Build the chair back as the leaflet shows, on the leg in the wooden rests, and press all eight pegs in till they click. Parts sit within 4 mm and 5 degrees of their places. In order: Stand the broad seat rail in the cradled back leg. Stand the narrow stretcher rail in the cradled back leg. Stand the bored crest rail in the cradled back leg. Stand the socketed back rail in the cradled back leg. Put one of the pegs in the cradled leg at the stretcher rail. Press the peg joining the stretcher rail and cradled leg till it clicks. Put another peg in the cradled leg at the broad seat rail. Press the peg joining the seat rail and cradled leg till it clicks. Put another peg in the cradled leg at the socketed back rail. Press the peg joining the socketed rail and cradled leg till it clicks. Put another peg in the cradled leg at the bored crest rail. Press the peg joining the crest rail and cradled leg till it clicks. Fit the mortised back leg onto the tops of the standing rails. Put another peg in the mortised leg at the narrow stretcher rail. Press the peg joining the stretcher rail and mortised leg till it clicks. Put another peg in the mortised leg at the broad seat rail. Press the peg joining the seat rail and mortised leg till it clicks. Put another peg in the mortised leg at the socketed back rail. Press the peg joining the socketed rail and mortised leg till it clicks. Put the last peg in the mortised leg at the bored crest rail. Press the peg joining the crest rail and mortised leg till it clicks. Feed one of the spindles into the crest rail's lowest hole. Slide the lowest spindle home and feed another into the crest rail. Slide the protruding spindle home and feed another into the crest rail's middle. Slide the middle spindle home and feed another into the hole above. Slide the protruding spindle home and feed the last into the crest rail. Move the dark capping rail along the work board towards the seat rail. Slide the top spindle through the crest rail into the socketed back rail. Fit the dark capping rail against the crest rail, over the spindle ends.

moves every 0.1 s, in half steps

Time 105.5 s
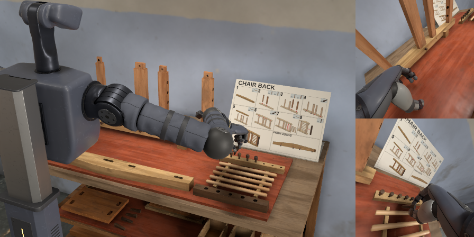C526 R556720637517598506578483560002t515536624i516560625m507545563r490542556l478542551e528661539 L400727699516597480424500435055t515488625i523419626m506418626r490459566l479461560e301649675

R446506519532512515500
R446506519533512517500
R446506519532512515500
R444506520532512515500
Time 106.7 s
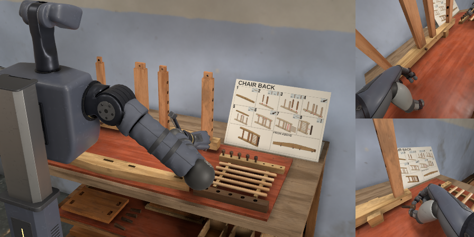C526 R518723653497571570596483521002t515536624i516560625m507545563r490542556l478542551e513687536 L400727699517597480424500435055t515488625i523419626m506418626r490459566l479461560e301649675

R439510521528516517500
R439508524525516519500
R437508525524518522500
R437508525522520522500e425564528
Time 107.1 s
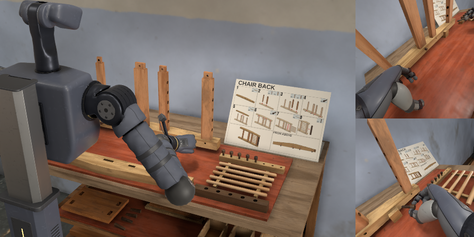C526 R505725659498555583600495506002t515536624i516560625m507545563r490542556l478542551e497703539 L400727699516597480424500435055t515488625i523419626m506418626r490459566l479461560e301649675

R437508525518522524500e425556535
R440508525513522527500
R442508524509522528500
R443506523506524527500
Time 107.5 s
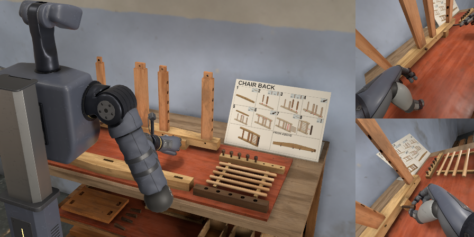C526 R491726664503546589598515489002t515536624i516560625m507545563r490542556l478542551e480714547 L400727699516597480424500435055t515488625i523419626m506418626r490459566l479461560e301649675

R443504523504524528500e425530550
R443504523504522528500e429522549
R444506525504522528500e427518549
R446508527503522529500e426512551
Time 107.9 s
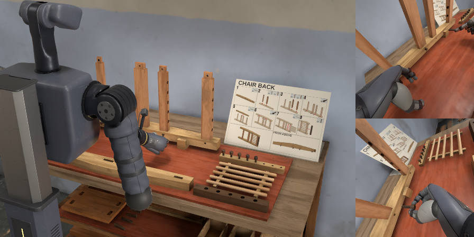C526 R479727670509544590589536473002t515536624i516560625m507545563r490542556l478542551e463720558 L400727699516597480424500435055t515488625i523419626m506418626r490459566l479461560e301649675

R449512529503522529500e432506550
R476526543503516519500e459502551
R503540555502508511500e485498550
R515534548e500496540
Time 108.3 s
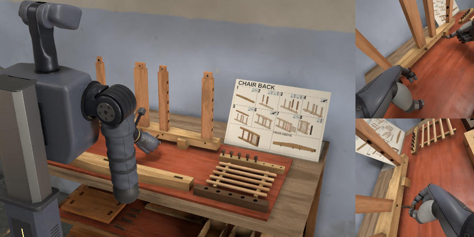C526 R474733679513543589579550464002t515536624i516560625m507545563r490542556l478542551e454721569 L399727699517597480424500435055t515488625i523419626m506418626r490459566l479461560e301650675

R513518530e505496526
R507508514
hold
hold
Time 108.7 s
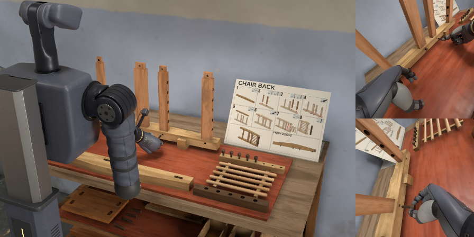C526 R475735683513543589579550464002t515536624i516560625m507545563r490542556l478542551e454720573 L400727699517597480424500435055t515488625i523419626m506418626r490459566l479461560e301649675

hold
hold
R505502504
R508502509
R507500510
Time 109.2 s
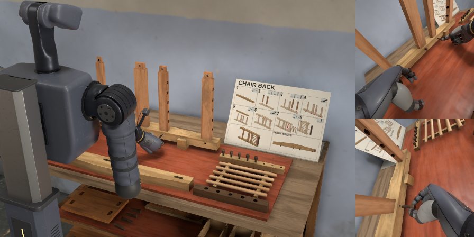C526 R476736684513543589579550464002t515536624i516560625m507545563r490542556l478542551e455720574 L400727699517597480424500435055t515488625i523419626m506418626r490459566l479461560e301649675

R506500508
R506500508
R504500509
R503500508
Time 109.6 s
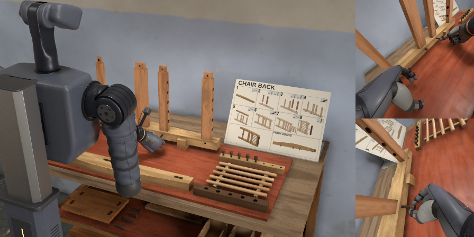C526 R477736686513543589579550464002t515536624i516560625m507545563r490542556l478542551e455720576 L400727699517597480424500435055t515488625i523419626m506418626r490459566l479461560e301649675

R502498506
R501498504
hold
hold
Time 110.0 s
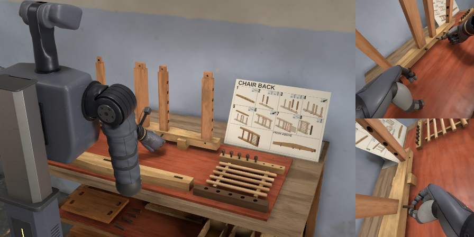C526 R478735687513543589579550464002t515536624i516560625m507545563r490542556l478542551e455719577 L400727699517597480424500435055t515488625i523419626m506418626r490459566l479461560e301649675

R501498504t502513496i501487496r500501499
R502498511t503515495i502485495
R504498514
R504498514t502515495
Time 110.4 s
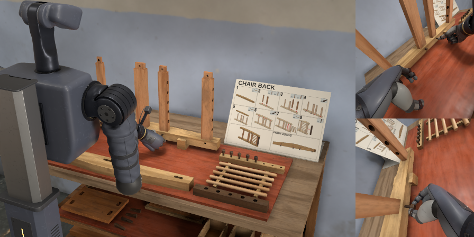C526 R478735689513544589579550464002t517536624i516560625m507545563r490543556l478542551e455719578 L400727699517597480424500435055t515488625i523419626m506418626r490459566l479461560e301649675

R506500513
R507500514
R505500511
hold
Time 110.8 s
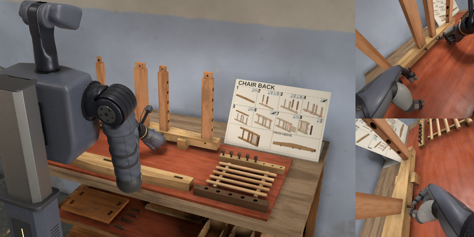C526 R479735691513544589579550464002t516536624i516560625m507545563r490543556l478542551e455719580 L400727699517597480424500435055t515488625i523419626m506418626r490459566l479461560e301649675

hold
Rt501514495
Rt501510497i502489497
Rt500503499i500496499
Rt500499500i500501500
Rt500498500i500502500
Rt501497500i500503500
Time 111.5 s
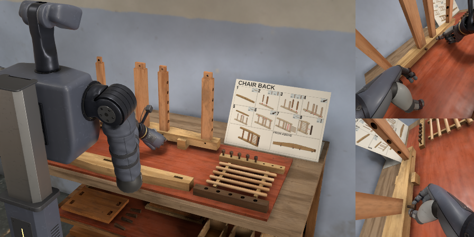C526 R479735691513544589579550464004t516534624i515562626m507545563r490543556l478542551e455719580 L400727699517597480424500435055t515488625i523419626m506418626r490459566l479461560e301649675

Rt501496500i500503500
Rt500497500
Rt499497500i499500500m500498503r500499504l500499503
R501500497t499498500m500498505r500499503
